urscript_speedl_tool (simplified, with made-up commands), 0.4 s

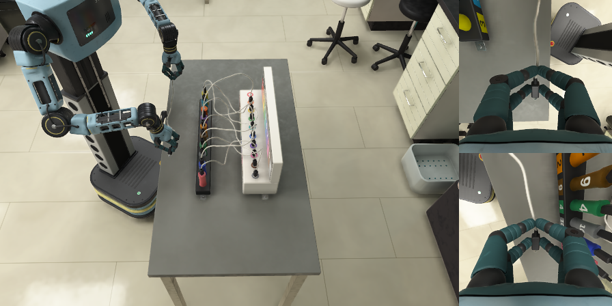R -241 1195 886, 25 96 10, 96 -23 -17, 0, tips 18 -7 128, 19 7 128, -19 12 131, -19 -12 131. L -263 1189 1293, 1 99 -13, -100 1 5, 0, tips 18 9 128, 19 -3 127, -19 -12 130, -19 12 130. Base. Camera 1306, 0 82 58, 100 0 0

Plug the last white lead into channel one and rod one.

right: speedl(in_tool([0.000, 0.001, 0.000, 0.00, 0.02, 0.01]), a=5)
right: rq_move(255)
right: set_thumb([0.000, 0.000, 0.000])
right: set_index([0.000, 0.000, 0.000])
right: set_middle([0.000, 0.000, 0.000])
right: set_ring([0.000, 0.000, 0.000])
left: speedl(in_tool([0.001, -0.001, -0.002, 0.01, 0.00, 0.00]), a=5)
left: rq_move(255)
left: set_thumb([0.000, 0.000, 0.000])
left: set_index([0.000, 0.000, 0.000])
left: set_middle([0.000, 0.000, 0.000])
left: set_ring([0.000, 0.000, 0.000])
set_base([0.000, 0.000, 0.000])
